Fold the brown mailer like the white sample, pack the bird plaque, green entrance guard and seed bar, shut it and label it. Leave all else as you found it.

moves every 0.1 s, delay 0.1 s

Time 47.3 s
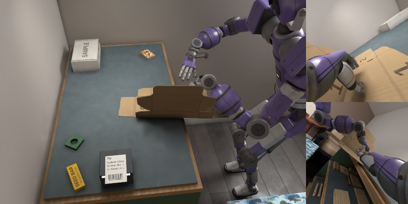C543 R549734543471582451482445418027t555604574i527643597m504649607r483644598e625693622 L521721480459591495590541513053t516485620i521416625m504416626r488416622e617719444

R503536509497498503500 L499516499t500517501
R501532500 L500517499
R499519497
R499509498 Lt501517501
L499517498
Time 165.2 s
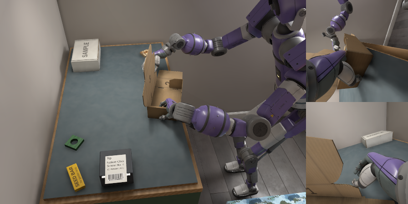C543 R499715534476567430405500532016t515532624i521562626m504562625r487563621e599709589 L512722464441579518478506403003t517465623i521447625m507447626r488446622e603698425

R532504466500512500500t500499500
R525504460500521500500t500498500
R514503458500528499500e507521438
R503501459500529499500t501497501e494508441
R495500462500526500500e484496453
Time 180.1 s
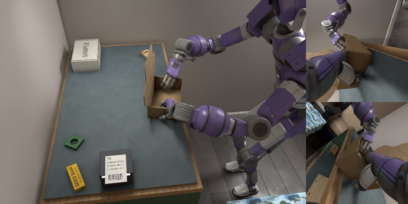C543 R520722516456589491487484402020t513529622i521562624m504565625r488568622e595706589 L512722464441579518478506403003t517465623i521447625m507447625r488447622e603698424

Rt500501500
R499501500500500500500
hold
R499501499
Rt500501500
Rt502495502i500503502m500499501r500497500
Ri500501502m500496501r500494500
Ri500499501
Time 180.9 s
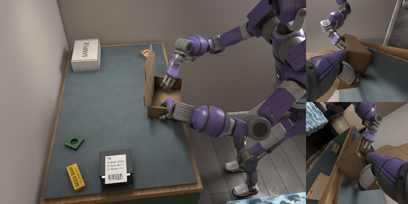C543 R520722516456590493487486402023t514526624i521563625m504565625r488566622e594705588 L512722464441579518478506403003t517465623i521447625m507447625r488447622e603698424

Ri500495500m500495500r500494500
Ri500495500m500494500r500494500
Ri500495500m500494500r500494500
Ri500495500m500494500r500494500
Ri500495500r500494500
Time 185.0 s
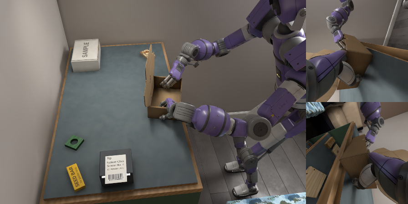C543 R519723517437578493487481403005t516533623i521551625m505553626r487556623e602711590 L512722464441579517479506402003t517465623i521447625m507447625r488447622e603698425

R495513502t502524491i498486493m500490494r501494497 L500514498
R496511502t504536482i498478488m500486492r501492497 L500511498
R497507501501500502500t505536481 L500506499
R497504501501500502500t505538481i501476488m502484492 L500502500
R498501500i499477488m504485492 L500499500
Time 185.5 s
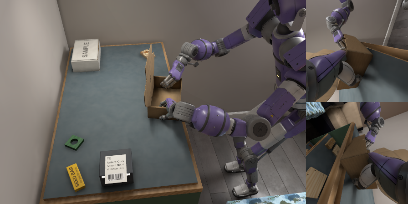C543 R519723517439579493488482403003t515533623i520550625m501553626r487555622e602711590 L512722464441579517479505402003t517465623i521447625m507447625r488447622e603698425

R498500500500500502500 L499497500
R493500500500499502500 L496497501500499500500
R487501501500498501500 L493499502500497500500
R480501502500496501500 L489501502501496500500
R475501502500494501500 L487501502501494500500
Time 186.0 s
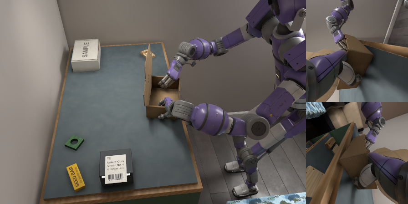C543 R515722517438578492491482402003t515533623i521550625m505552626r488555622e600710590 L510721464441579515481505402003t517465623i522447625m507447625r488447622e601698425

R472502502500494500500 L485501503500493500500
R472501502500494500500 L485501503500493500500
R471501502500494501500t505538480r501493497 L484500503500494501500
R471501502500494501500 L485500503500494501500
R472501502499494500500 L485500503501493500500
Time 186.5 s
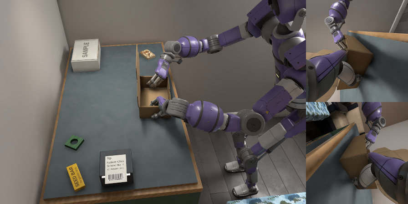C543 R500722518439578484503482402003t516533623i521550625m505552626r488555622e590703586 L502722465439579508493504400003t517465623i522447625m507447625r488447622e598696429

R473501502499494500500 L485501503501493500500
R477501501500495501500 L488501503500495500500
R484501501500497501500 L491500502500496501500
R492501500
hold
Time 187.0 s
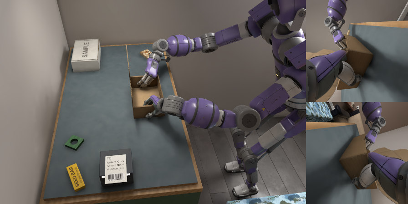C543 R489722519441578478512482402003t516533623i521550625m505552626r488555622e580695577 L495722466439579502503505400003t517465623i522447625m507447625r488447622e594694433

R500501500500500500500
hold
hold
R499500499t504530487i498482491m500489494r501494497
R499499499t501511497i499494497m500496498r500498499
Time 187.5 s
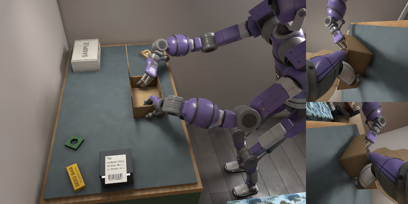C543 R489722519441578479512482402003t516533623i521550625m505552626r488555622e580695577 L495722466439579502503505400003t517465623i522447626m507447625r488447622e594694433

R499499499500500500500t500499500i500501500m501500500r500501500
R500499500i500501500m501501500r500501500
R500498500t500499500i500502500m500502500r500502500
R501497500t500499500i500502500m500503500r500503500 L500501501500500500500
R502486500t500496500i500507500m500507500r500507500 L500505501497500499500
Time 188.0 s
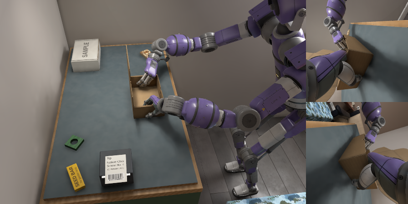C543 R489721519441578479512483402009t515529624i521552625m505554626r488557622e579694576 L495722466439579502503505400003t518465623i522447626m507447625r488447622e594694433

R505474501t500491500i500514500m500514499r500509499 L500509501495500499500
R511459502t500487500i500516500m500514499r500509499 L500508500
R515451501500501499500t500493500i500512500r500509500
R515449499497508497500t500500501r500506500
R513451496493515495500t500505500m499502500 Lt502463480
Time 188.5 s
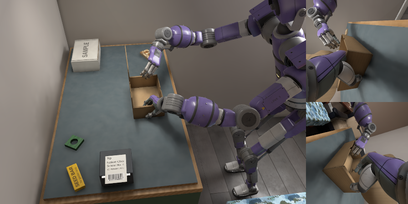C543 R494702519441578480510482402038t515518624i521570625m505570625r488570622e579691582 L495722466439579499503501400003t518465623i521447625m507447625r488448622e594694433

R507458493489524492500
R501458490486532489500
R498460487485536488500
R496459486484538488500
R496460487484538488500
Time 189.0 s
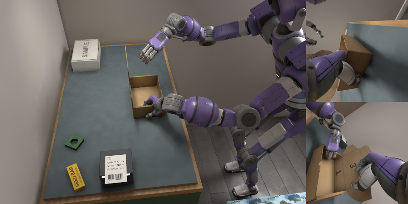C543 R497679515448585492456464418034t515522624i521571625m504572625r488572622e577688582 L495722466439579499503501400003t518465623i521447625m507447625r488448622e594694433

R496460488484537488500
R496461488484536488500
R496465488486534489500e484464466
R497472491489528491500e487461479
R498481495493519494500e492469489
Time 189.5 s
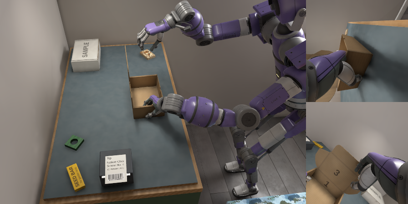C543 R496658509463593496410463475034t515522624i521571625m504572625r488572622e569675563 L495722466439579499503501400003t518465623i521447625m507447625r488448622e594694433

R498492498496509497500e497485495
hold
Lt501463480m498511494r500504498
hold
R498500499
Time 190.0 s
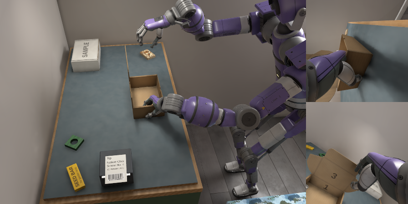C543 R496655508466594496407466488034t515522624i521571625m504572625r488572622e567667560 L495722466439579499503501400003t517465623i521447625m505447625r488448622e594693433

R494496497
R489491493
R480489487
R473489482
R470494480
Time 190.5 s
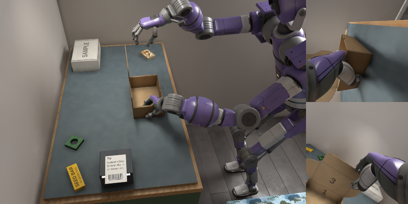C543 R489651504466594496407466488034t515522624i521571625m504572625r488572622e566662556 L495722466439579499503501400003t517465623i521447625m504447625r487448622e594693433

R472501482
R476510487 Lt500463480m501512493r501505498
R482518493
R486524497
R489525498
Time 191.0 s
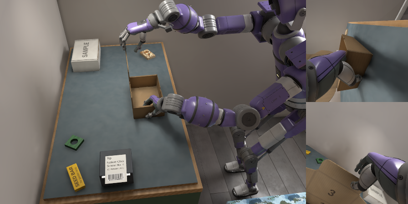C543 R477655497466594496407466488034t515522624i521571625m504572625r488572622e566654545 L496722466439579499503501400003t517465623i521447625m502448625r487448622e594693433

R492520499
R495513499
R497507500
hold
Lt499463480m503513493
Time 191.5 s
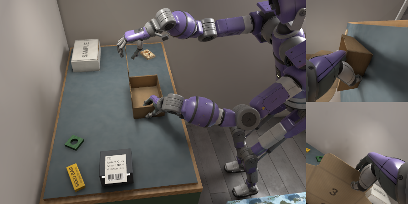C543 R475662497466594496407466488034t515522624i521571625m504572625r488572622e567658545 L495722466439579499503501400003t517465623i521447625m502448625r487448622e594693433

R499501500
Rt500502500i500498500m500497499r500497500
Rt500504500i500496500m500495499r500495500 Li498525486m500510494
Rm500495500r500495500
Rt500504500i500496500m500496500r500495500
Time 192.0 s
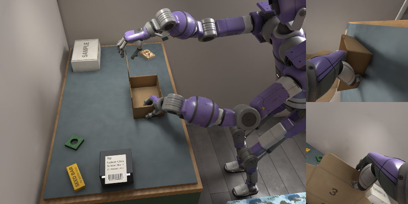C543 R475662497466594496407466488028t515525624i521568625m504568625r488568622e567658545 L495722466439579499503501400003t517465623i521447625m506447625r487448622e594693433

Ri500496500m500496500r500495500
Rt500503500i500496500m500496500r500495500 L500508499499500500500
Rt499503500i500496500m500496500r500495500
Rt499504500i500496500m500496500r500495500
Rt500504500i500496500m500496500r500495500
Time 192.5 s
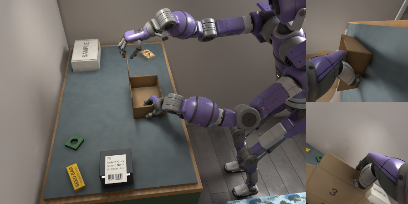C543 R475662497466594496407466488018t515529624i521562625m504562625r488560622e567658545 L496723466439579499503501400003t517465623i520447625m505447625r487448622e594693433

Rt500504500i500496500m500496500r500495500
Rt500504500i500496500m500496500r500495500
Rt500504500i500496500m500496500r500494500
Rt500504500i500496500m500495500
Rt500504500i500495500m500495500r500499499
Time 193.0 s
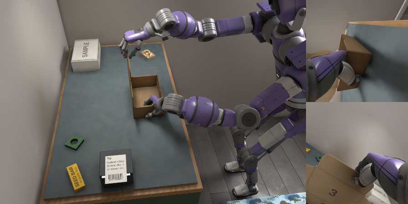C543 R475662497466594496407466488006t515535624i521556625m504555625r488553622e567658545 L496723466439579499503501400003t517465623i520447625m505447625r487448622e594693433

Rt500499500i500495500m500496500r500500499
Rt500503499i500500499m501500500r500498499
Rt501507498i500499499m500500499r500498499
Rt501510497i500498498m500499499
hold
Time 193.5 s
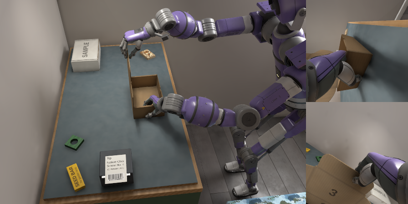C543 R475662497466594496407466488001t515537624i521553625m504553625r487553622e567658545 L496723466439579499503501400003t517465623i520447625m505447625r487448622e594693433

Rm500497499
Ri499497499
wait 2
Ri500497499
R499500500500500501500
R503501500500500504500
R508503501499500509500
R513506503498501515500
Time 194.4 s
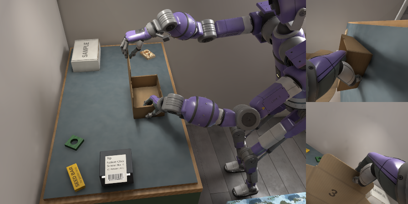C543 R476662497462592495409462488000t515537624i521553624m504553625r487554622e566660546 L496722466439579499503501400003t517465623i520447625m505447625r487448622e594693433

R516508502497500520500e506543530 Lt498463480r501504498
R516512502497500523500
R515516502497500524500
R512519502497500523500t500506499i500495499r501496498
R509523501497500523500
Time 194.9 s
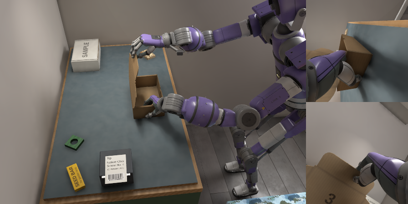C543 R484664498428569491432428491000t515540623i521554625m503554626r487555622e571682560 L496723466439579499503501400003t516465623i520447625m505447625r488448622e594694433

R506526501497500523500
R505528501497500522500e523536505
R503525500497500517500t501505498i499494497m501496497r501497499e519527502
R500519500498500512500
R498514499
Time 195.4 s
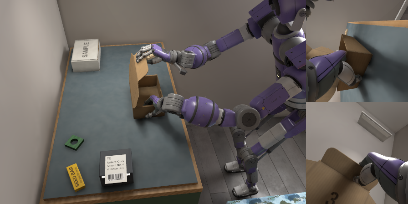C543 R488671499408537488463407495000t514540623i521554625m504554625r488556622e581700564 L496723466439579499503501400003t516465623i520447625m505447625r488448622e594694433

hold
Rt502503499i500494498
hold
R496510499500501500500t501502500i500496499m500496499r500497499
R496515499500501503500t500501500i500499500m500499500r500499500 Lm499509495r500503499
R497521499500500506500t499500500i499500500m500501500r500501500
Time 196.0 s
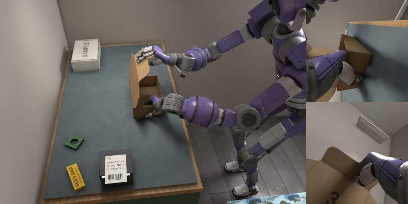C543 R488672499406533488467406496000t515540623i521555625m504555625r488556622e583703564 L496723466439579499503501400003t516465623i520447625m505447625r488448622e594694433

R498527499499500509500t500499500i500501500r500502500 Lm500510494
R498531498499500510500t500498500i500502500m500502500r500502500 Lm501512493r501504498
R496530498499500507500t500496500i500500499m500501499r500501499
R494523499500500503500t500492500i499502498m500503498r501503498
R498510500500500502500t501486501i499504498m500508498r501504497 Lm503514492
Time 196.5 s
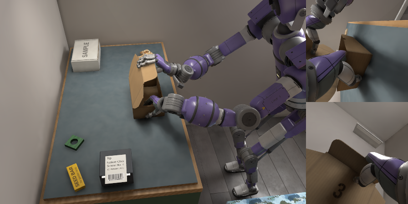C543 R488681498403519487481402498008t514539623i521563627m504560627r487564624e587708562 L496723466439579499503501400003t516465623i520447625m502448625r488448622e594694433

R505499502t502485501i500504498m500509498r501506498
R513493507t501493501m500505500r500504498 Lm502513493r500503499
R519492512t500499501m500501501 Lm500510494
R522495516t500502500i500501500m500499501r500499500
R523499519t500502500r500498501 Lm501512493
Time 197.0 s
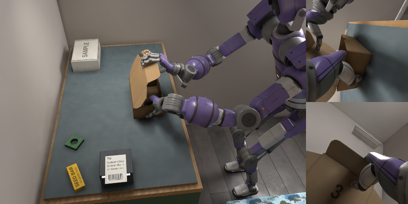C543 R494680500402517487483401498029t515524624i521569624m504569625r488570620e591710566 L496723466439579499503501400003t516465623i520447625m504447625r487448622e594694433

R518501515i500499501m500499500e511505520
R512501510m500498500r500498501 Lm503514492r501504498
R505501505r499498500
Ri500498500r499497500
Lm501510494r500503499
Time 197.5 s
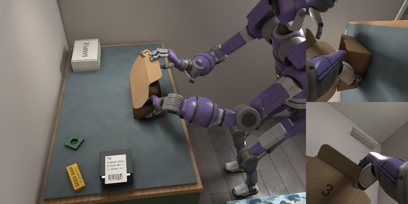C543 R503679507402517487483401498027t515526624i521569625m504568626r488569622e596713575 L496723466439579499503501400003t516465623i520447625m504448625r487448622e594694433

R499501500i500499500m501498499 Lm500509495
R500500501500500498500t500497500i500503500m501502499r500502499
R504496502501501492500t500496500i500504500m500503499r501503499
R509489504502501484500i500503500m500504500r501504499
R513483505503500477500e487486509
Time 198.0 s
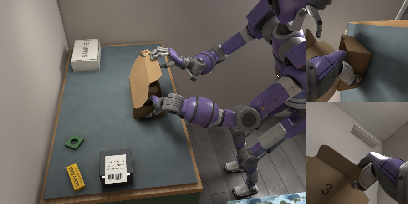C543 R504678508404525488475403497033t515523624i521571625m504571625r487571621e596713575 L496723466439579499503501400003t516465623i520447625m505447625r487448622e594694433

R516481505504499472500m500501500r500501500e477476508
R518480505504499468500e470470500
R521477505505499462500m500499500r500499500e462462486
R521476504507499459500r500499500e459453473
R515476500507499462500e463451467
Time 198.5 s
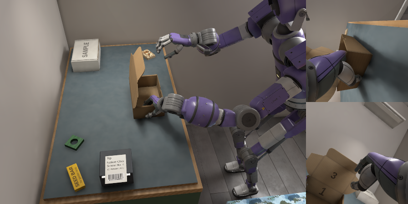C543 R515668511434574491426433491034t515522624i521572625m504572625r488572621e583700575 L496723466439579499503501400003t516465623i520447625m505447625r487448622e594694433

R503481495505499470500e472456467
R486488486502499482500e481464476
R473494480501500492500e488471487
R471504482e493481496
R475515487e498492504
